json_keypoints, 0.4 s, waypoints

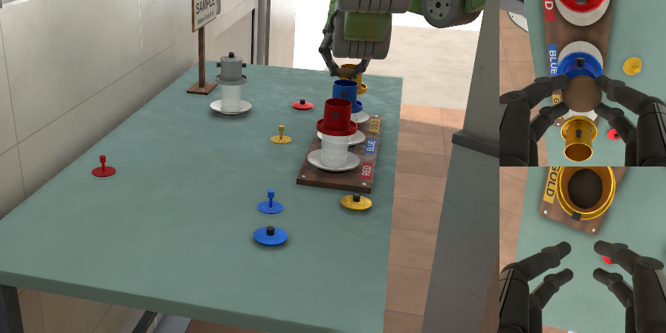R 459 -237 179, 0 0 -100, 56 83 0, 25, tips 18 -20 146, 18 21 147, -18 20 146, -18 -20 147. L 320 -66 189, 0 1 -100, 83 56 0, 29, tips 19 22 146, 18 -23 146, -18 -24 146, -18 22 146. Base. Camera -510 994 557, 66 -62 -42, -68 -74 2
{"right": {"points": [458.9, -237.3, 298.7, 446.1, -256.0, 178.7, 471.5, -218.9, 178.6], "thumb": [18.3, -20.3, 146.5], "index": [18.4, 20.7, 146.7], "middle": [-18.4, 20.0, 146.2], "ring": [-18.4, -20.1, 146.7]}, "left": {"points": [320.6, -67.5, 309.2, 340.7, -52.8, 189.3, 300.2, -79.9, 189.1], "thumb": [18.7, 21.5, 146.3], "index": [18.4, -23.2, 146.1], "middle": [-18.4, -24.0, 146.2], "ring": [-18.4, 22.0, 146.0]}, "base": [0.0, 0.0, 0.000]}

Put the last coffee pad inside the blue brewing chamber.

{"right": {"points": [458.7, -236.7, 298.9, 446.1, -255.2, 178.9, 471.2, -218.5, 178.8], "thumb": [18.3, -20.1, 147.0], "index": [18.4, 21.2, 146.9], "middle": [-18.4, 20.4, 146.3], "ring": [-18.4, -20.9, 147.0]}, "left": {"points": [319.6, -71.8, 306.0, 333.5, -62.2, 186.0, 305.1, -81.2, 186.1], "thumb": [18.4, 13.9, 144.0], "index": [18.4, -13.2, 143.0], "middle": [-18.4, -13.2, 143.4], "ring": [-18.4, 13.1, 142.9]}, "base": [0.1, 0.2, -0.001]}
